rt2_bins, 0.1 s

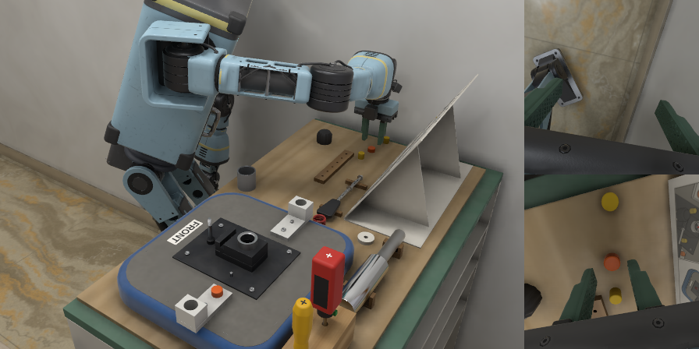R 531 -30 896, 1 0 -100, 86 -51 0, 38. L -24 279 340, -4 9 -100, 50 87 6, 110. Base. Camera 313 -1421 1648, -6 84 -54, 100 7 0

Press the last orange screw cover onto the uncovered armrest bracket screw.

0 128 128 123 128 128 128 168 128 128 128 128 128 128 0 128 128 128
